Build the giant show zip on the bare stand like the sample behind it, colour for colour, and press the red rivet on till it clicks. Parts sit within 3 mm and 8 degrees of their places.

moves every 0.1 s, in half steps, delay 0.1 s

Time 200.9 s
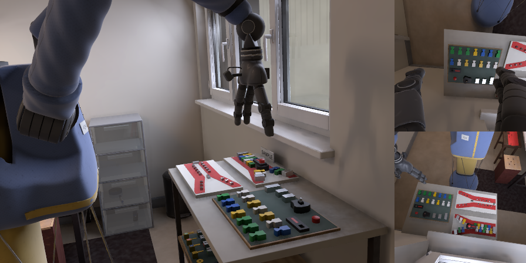C512 R537550491500600500474500597152t500408677i515590678m485590678e463441416

R497500503
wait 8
Rt500501500i500499500m500499500
R497502503t500509500i500491500m500491500
R497506503t500512500i500488500m500488500
Rt500511499i500489499m500489499
R499502501t500508499i500490499m500490499
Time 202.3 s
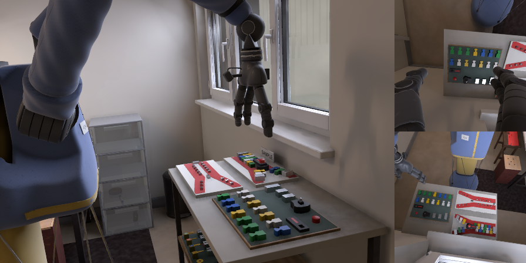C512 R537551491500600500474500597142t500417677i515581679m485581679e463441415

Rt500506500i500489500m500489500
Rt500506500i500488500m500488500
Rt500506500i500488500m500488500
Rt500507500i500488500m500488500
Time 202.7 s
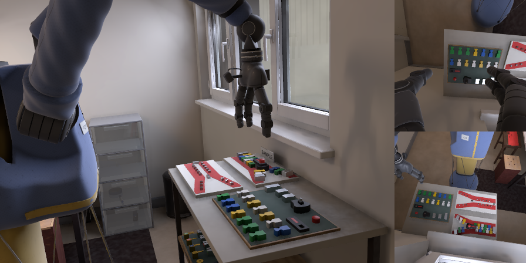C512 R537551491500600500474500597119t500426677i515568678m485568678e463441415

R496500504t500508500i500488500m500488500
Rt500509500i500488500m500488500
R496498504t500509500i500488497m500488497
Rt500509500i500488492m500488492
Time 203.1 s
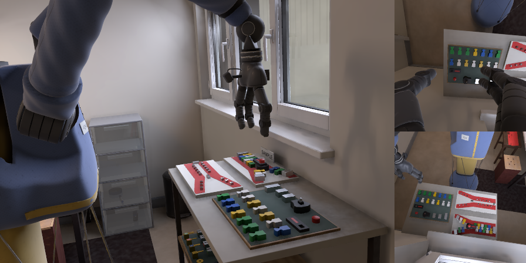C512 R537551491500600500474500597095t500436677i515553678m485553678e463441415

Rt500509500i500487486m500487486
Rt500510500i500488486m500488486
Rt500510496i500490490m500490490
Rt500512490i500497495m500497495
